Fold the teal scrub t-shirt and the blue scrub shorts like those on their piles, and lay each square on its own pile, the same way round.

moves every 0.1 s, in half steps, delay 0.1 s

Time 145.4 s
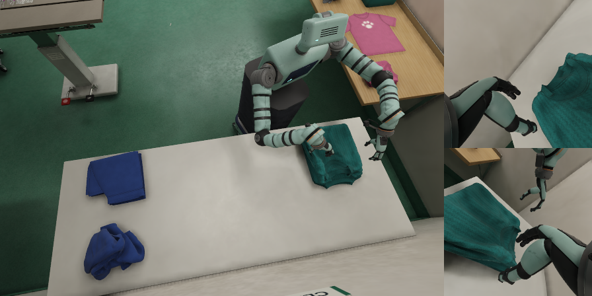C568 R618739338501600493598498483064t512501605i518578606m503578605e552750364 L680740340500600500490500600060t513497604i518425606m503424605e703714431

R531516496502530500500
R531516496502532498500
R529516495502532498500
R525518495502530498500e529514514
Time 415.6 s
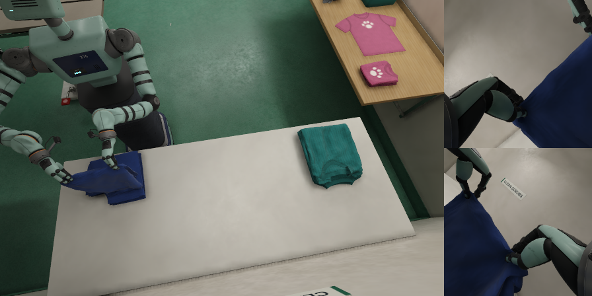C568 R342706294535586462558449437000t518528605i518542606m503539605e245687353 L386706308517582445477557579001t510471605i518458606m503456608e404728403

R478494465500502500500 L480494463500502500500
R482494466 L484494462e499466476
R488494466498502500500 L490494463498502500500e503466478
R496494465 L498494464498504502500
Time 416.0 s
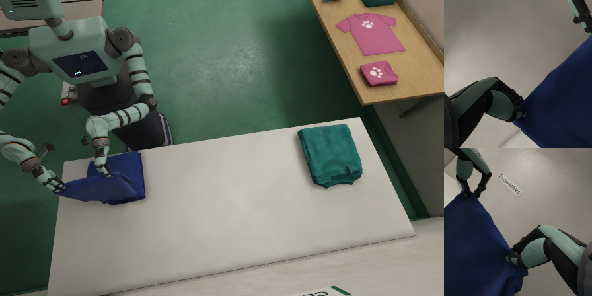C568 R338706286535586462557449436000t518528605i518542606m503539605e244686353 L382706299516582445477557579001t510471605i518458606m503456608e402721398

R500496466500502500500 L502496464
R507500463 L509500459500502500500
R511502457 L514502453
R513506457498502502500 L514506453500502500500
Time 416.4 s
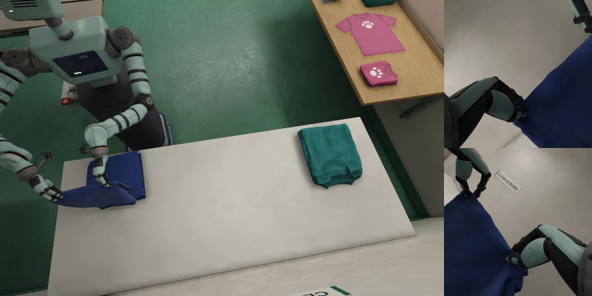C568 R338707276534586462556449435000t518528605i518542606m503539605e249684351 L383707289515582445479557579001t510471605i518458606m503456608e401715394

R513508461 L513510457e500458482
R509512473500502500500 L514512469498502500500e501468488
R506516485 L510514485e499486494
R502522498498502500500 L504520500
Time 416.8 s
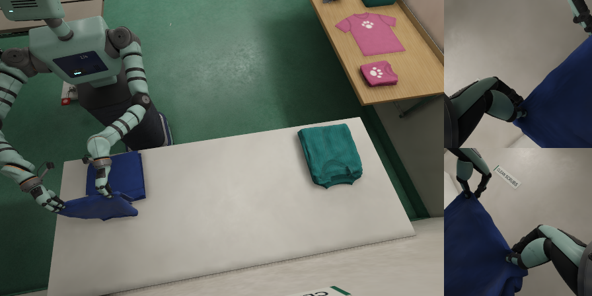C568 R341710268534586461556449435000t518528605i518542606m503539605e257685350 L385710280515582445480557579001t510471605i518458606m503456608e401708390

R499532512 L501530510
R496536518 L498538516
R496542520 L498544518
R495542522 L498542520
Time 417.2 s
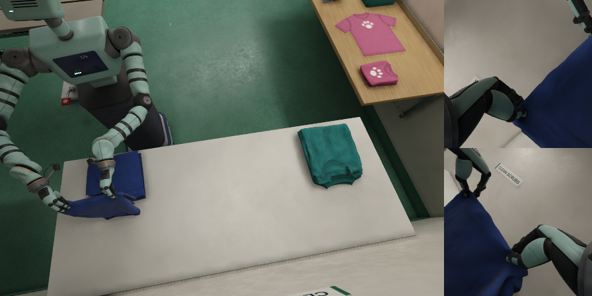C568 R340718269533586461555448435000t518528605i518542606m503539605e257690350 L385718282515582444480557579001t510470605i518458606m503456608e401711392

R495538522 L495538522
R495536526 L495536524
R495534528 L497534526
R494534530 L494534530
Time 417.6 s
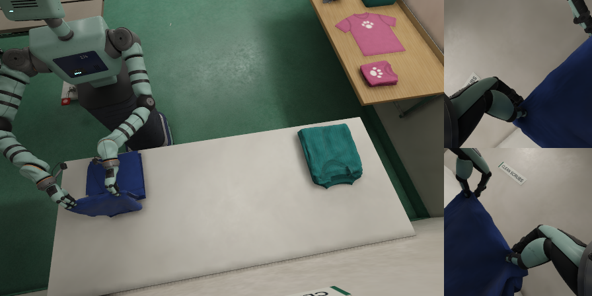C568 R339728274533586461555448435000t518528605i518542606m503539605e254697352 L384728286515582444480557579001t510471605i518458606m503456608e402718396

R494532532 L494532532
R492530531 L494530532
R492530531 L494530532
R492528531 L494530532e508520521
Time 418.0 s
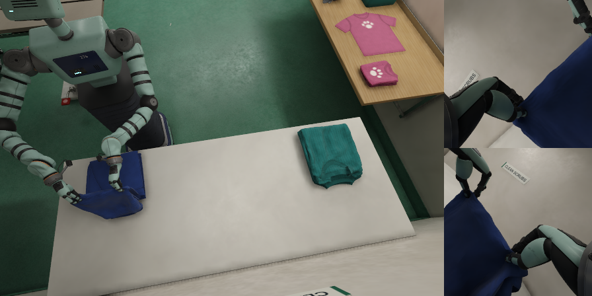C568 R338736280533586460555448435000t518528605i518542606m503539605e251705355 L382735292514582444480558579001t510471605i518458606m503456608e402726401

R492528533 L494528532
R494528534 L494528534
R494528534 L494528534
R492526533 L494526534
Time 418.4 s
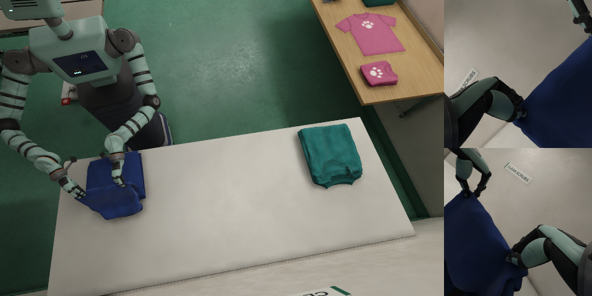C568 R336743286533586460555448435000t518528605i518542606m503539605e247712359 L380743299514582444480558579001t510471605i518458606m503456608e403732407

R492526535 L494524534
R492524535 L494524536e495528528
R491524537 L493524537
R491522537 L491524537
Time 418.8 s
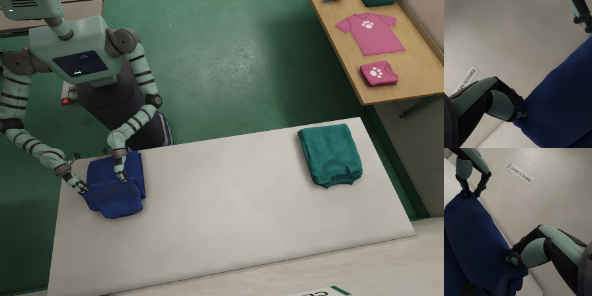C568 R334750295533586460555448435000t518528605i518542606m503539605e243721365 L378750307514582444480557579001t510470605i518458606m503456608e403740415

R491522537e486518518 L491522537
R492520535 L494520536
R494516532 L496518532
R495512526 L495512526
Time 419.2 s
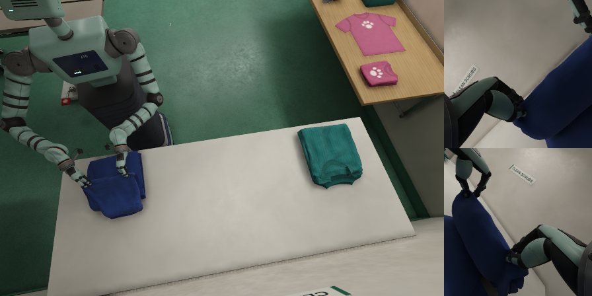C568 R332754301533586460555448435000t518528605i518542606m503539605e240724369 L377754314514582444480558579001t510470605i518458606m503456608e403743420

R496508520 L496508520
R499502512 L499504512
R499498506
hold
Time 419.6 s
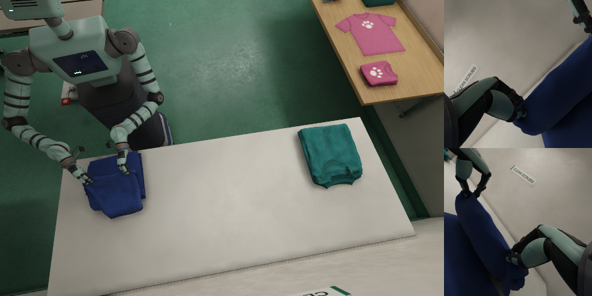C568 R332757304533586460555448435000t518528605i518542606m503539605e239727372 L376757317514582444480557579001t510471605i518458606m503456608e402746423

hold
hold
R501500508 L501498510
R500504514 L502504516
R502506518500498500500 L501508522
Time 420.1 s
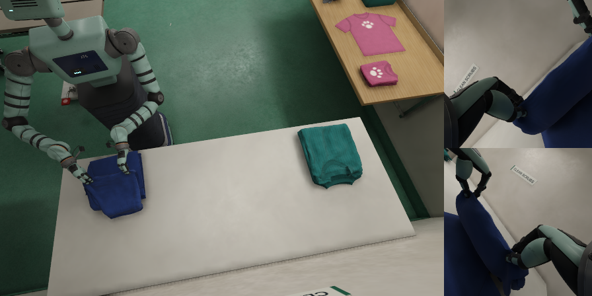C568 R332757305533586461555448435000t518528605i518542606m503539605e239727372 L376757318515582444480557579001t510471605i518458606m503456608e402746424

R501510522 L501510526500498500500
R501512526500498500500 L502512531
R501512528500498500500 L500512532500498500500
R499514528500498500500 L500514532
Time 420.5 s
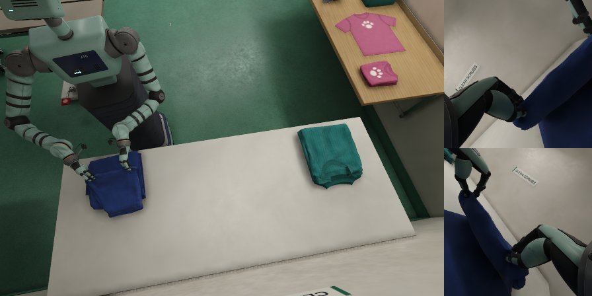C568 R332760310534586461556448435000t518528605i518542606m503539605e238730375 L376760323515582445479557579001t510471605i518458606m503456608e403749429

R499514528500498500500 L498514532500498500500e503510523
R499514528500498500500 L498514532e503508523
R496514530500498500500 L496514532500498500500e499510524
R494514530500496500500 L494514532
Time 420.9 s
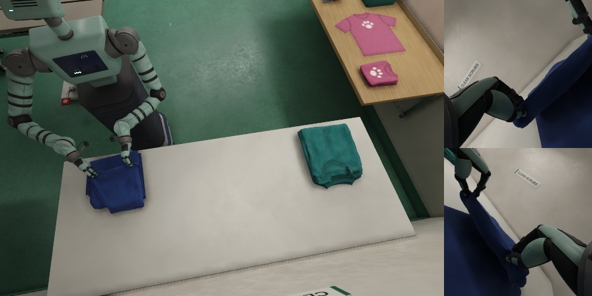C568 R331765317535586462557448436000t518528605i518542606m503539605e236734380 L375765331516582445478557579001t510471605i518458606m503456608e403752436

R492514529 L494514532500498500500
R492512529 L492514531
R490514529 L490516531
R490514529 L492514529
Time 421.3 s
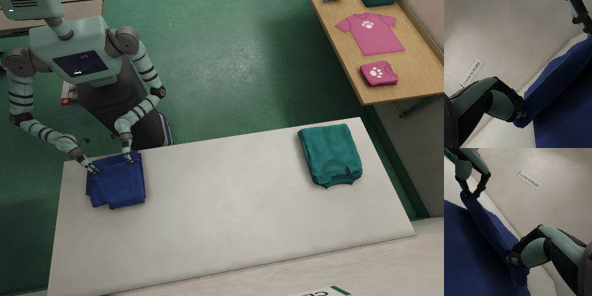C568 R330768322535586462558448437000t518528605i518542606m503539605e234736384 L373768336517582445477557579001t510471605i518458606m503456608e401754441

R490514529 L492514529
R490514531 L490516531
R488514533 L490514529
R488512533500502500500 L490512529e504502519
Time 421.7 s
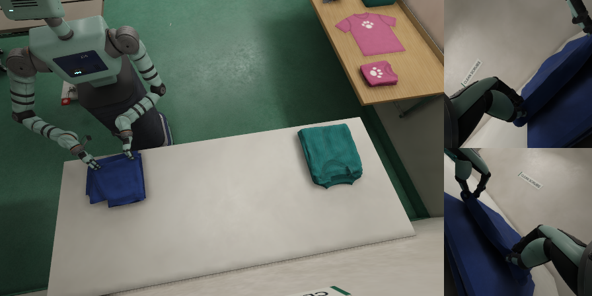C568 R328772328535586462558448437000t518528605i518542606m503539605e232739390 L371772342517582445477557579001t510471605i518458606m503456607e400755446

R488512531 L490512529500502500500
R490510529500502500500 L493512527
R491508525 L493510523500502500500
R491506521500502502500e492502515 L494508519
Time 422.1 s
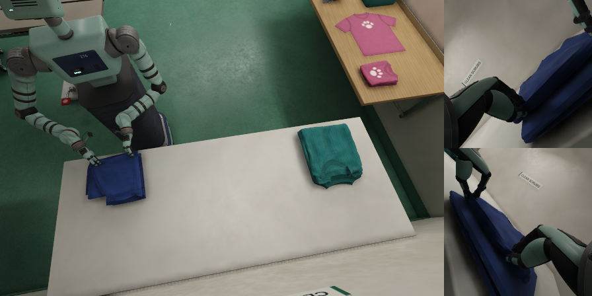C568 R325775334535586461557448436000t518528605i518542606m503540605e230742397 L369775348516581444478558578002t510471605i518458606m503456607e401756451

R492506517 L494508515502502502500
R495506511
R497504506
hold
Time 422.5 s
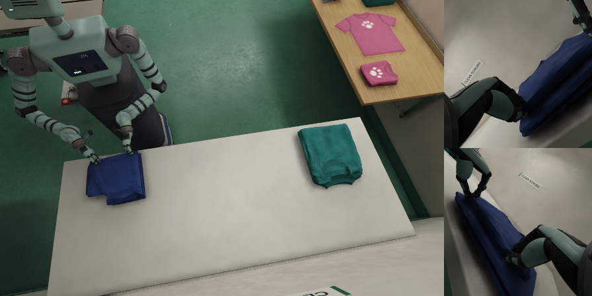C568 R324775337534585461557448436000t518528605i518542606m503540606e229743400 L368775350515581444478558578002t510472605i518458605m503456607e401756453

hold
R498500504t501538479i497476486m501489493 L500500504t507461478i497524486m501515490
R498498504t498518492i499495497m500504498 L499498506t504481492i499505497m500500497
R499494506t495492499i500518501m500522501 L501496506t503507499i500483500m500486498
R499492506t495481500i500524500m500523501 L502494504t502518500i500476500m500477500
R499490506t495477500i500524498m500520499 L500490504t502522500i499475499m500479499
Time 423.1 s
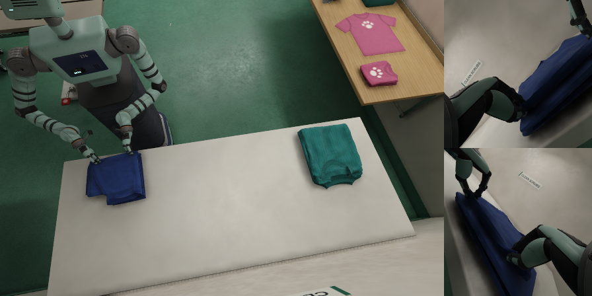C568 R324775337534586461557448436005t517530604i518548606m503548605e229743400 L368775351515582444478558579006t511470604i518453606m503451606e401756454

R500490504t498484500i500514498m500512499 L500488504i499484499
R500490504t500495499i500505499m500505499 L500490504t500506500i500495499m500496499
R499490506i500500501 L499492506
R499492506t500501500 L499492506t500499500i500502500
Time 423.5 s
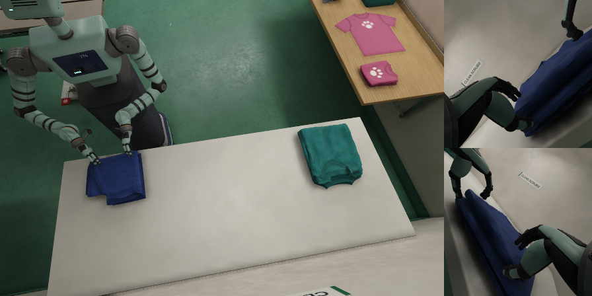C568 R324773338534586461557449436046t513510604i518569605m503568605e228742400 L368773351515582445478557579048t513491605i517430605m503431605e400757454

R499492506i500499500 L499490506
R499492508 L499490508t500499500
R499492508 L499492508
R499492508 L499494508
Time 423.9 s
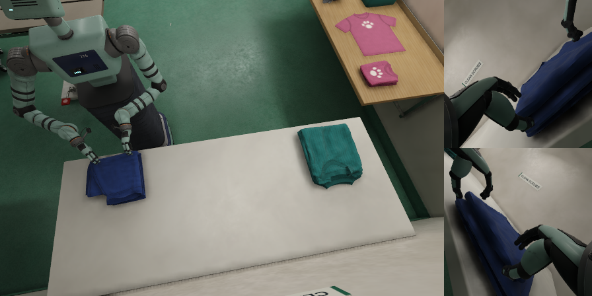C568 R323772339534586461557449436045t513510604i518568605m503568605e227742400 L367772352515582445478557579046t513490604i517432605m503432605e400757455

R499492508 L499494508
hold
L502496502
hold
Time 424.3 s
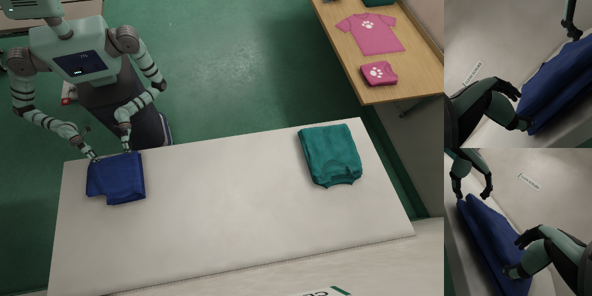C568 R323771340534586461557449436045t513510604i518568605m503568605e227741401 L367771353515582445478557579045t513489605i517432605m503432605e400757456

hold
L500498502
hold
R500494504 L500496504
R499490512 L499490512
R496482520 L496484520
R495474522 L495474522
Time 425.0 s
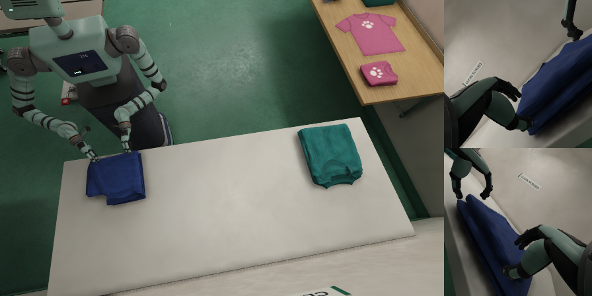C568 R323770342534586461557449436045t513510604i518568605m503568605e226741402 L367770355515582445478557579045t513489605i517432605m503432605e400757458

R495466522 L495466522e499502506
R496458516 L496458518e500502502
R497452510 L497452512
R499446508 L497448508
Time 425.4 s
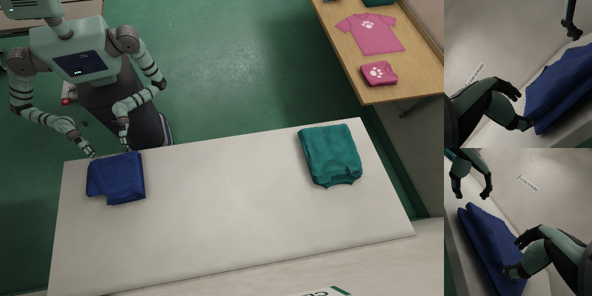C568 R321762345534586461557449436045t513510604i518568605m503568605e223739401 L366762359515582445478557579045t513489605i517432605m503432605e399757458

R499444508e492482479 L499446506
R499446506e493480477 L499444506
R502450504e497484477 L500448504
R502458504 L500458502
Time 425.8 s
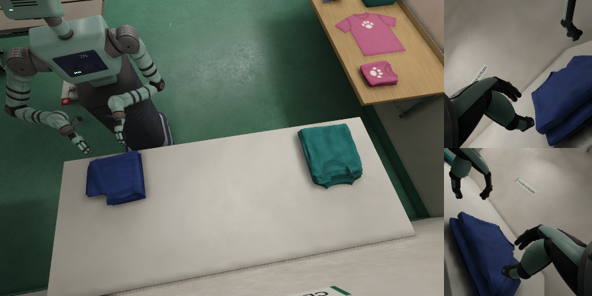C568 R321752346534586461557449436045t513510604i518568605m503568605e222736398 L365752360515582445478557579045t513489605i517432605m503432605e397758457

R500466502 L500466502
R500478502 L502480504
hold
hold
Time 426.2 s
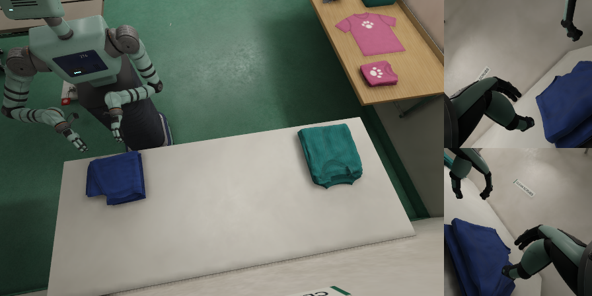C568 R321745346534586461557449436045t513510604i518568605m503568605e222734394 L365745360515582445478557579045t513489605i517432605m503432605e394758455

R502498502
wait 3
R502498500 L500496502
hold
hold
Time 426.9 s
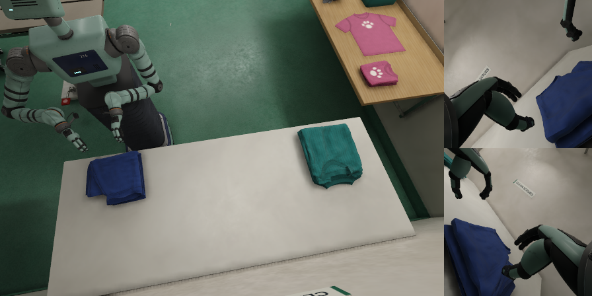C568 R321745346534586461557449436045t513510604i518568605m503568605e222734394 L365745360515582445478557579045t513489605i517432605m503432605e394758455

hold
hold
hold
hold
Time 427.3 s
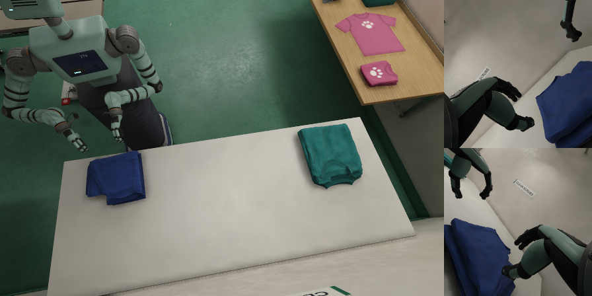C568 R321745346534586461557449436045t513510604i518568605m503568605e222734394 L365745360515582445478557579045t513489605i517432605m503432605e394758455

hold
hold
hold
hold
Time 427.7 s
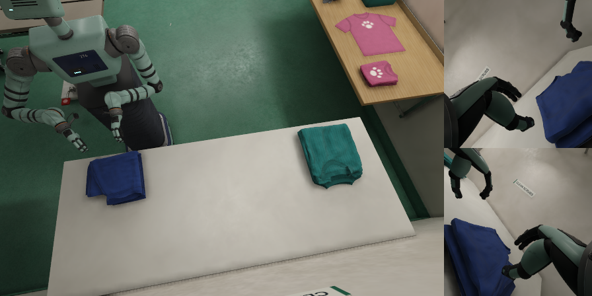C568 R321745346534586461557449436045t513510604i518568605m503568605e222734394 L365745360515582445478557579045t513489605i517432605m503432605e394758455

done
